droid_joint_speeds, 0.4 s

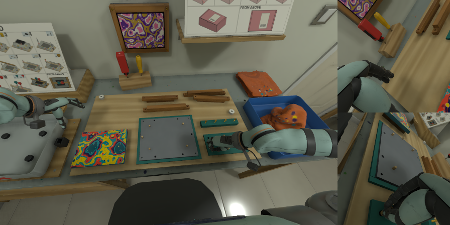R joints 37 89 -70 139 57 -31 22, 291 -221 45, 0 0 -100, 50 87 0, 0, tips 13 35 103, 17 45 104, 3 48 104. L joints 80 105 -91 127 81 -37 42, 425 339 168, 0 0 -100, -94 35 0, 81, tips 13 10 103, 18 -89 104, 3 -90 105. Torso joints 257. Base. Camera 126 -7 573, 58 -6 -82, -8 -100 1

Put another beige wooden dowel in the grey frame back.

[0.32, -0.49, 0.11, -0.21, 0.19, -0.52, 0.40, 1.00, 0.000, 0.000, 0.000, 0.000, -0.002, 0.000, 0.002, -0.006, 0.000, 0.00, 0.00, 0.00, 0.00, 0.00, 0.00, 0.00, 0.00, 0.000, 0.000, 0.000, 0.000, 0.000, 0.000, 0.000, 0.000, 0.000, 0.000, 0.000, 0.000, 0.000]
